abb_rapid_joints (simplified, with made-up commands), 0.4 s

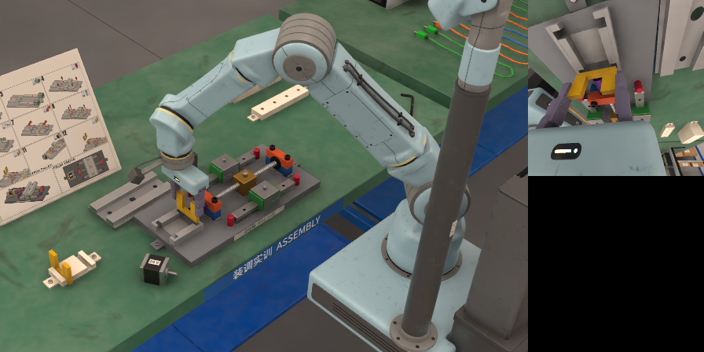R joints -46 38 -15 102 1 49 101, 481 302 77, 0 0 -100, 100 -1 0, 63. Torso joints 526. Base. Camera -554 1141 1217, 53 -56 -63, -70 -71 4
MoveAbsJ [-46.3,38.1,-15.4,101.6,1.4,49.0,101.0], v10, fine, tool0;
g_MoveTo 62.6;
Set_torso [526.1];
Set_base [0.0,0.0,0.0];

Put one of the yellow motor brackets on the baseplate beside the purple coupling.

MoveAbsJ [-46.1,38.9,-15.1,101.9,2.1,47.8,101.1], v30, fine, tool0;
g_MoveTo 53.5;
Set_base [0.0,-0.2,0.0];
